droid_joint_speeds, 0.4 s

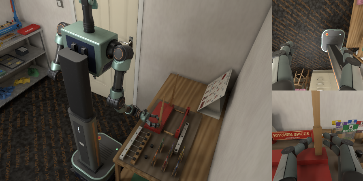R joints -23 3 66 -90 -86 -133, 178 -496 104, 7 -100 -1, -100 -7 1, 30, tips 0 -24 146, 12 23 147, -12 23 147. L joints -32 4 135 1 -103 89, 242 256 185, 0 4 -100, -5 -100 -4, 126, tips 0 75 145, 12 -74 147, -12 -74 147. Torso joints 916. Base. Camera -807 -865 1329, 64 38 -66, 55 -84 5

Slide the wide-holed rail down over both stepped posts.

[-0.07, -0.22, 0.08, -0.19, -0.08, 0.04, 0.67, 0.000, -0.014, 0.000, 0.000, 0.012, 0.000, 0.000, 0.013, 0.000, 0.00, 0.00, 0.00, 0.00, 0.00, 0.00, 0.00, 0.000, 0.000, 0.000, 0.000, 0.000, 0.000, 0.000, 0.000, 0.000, 0.000, 0.000, 0.000, 0.000]
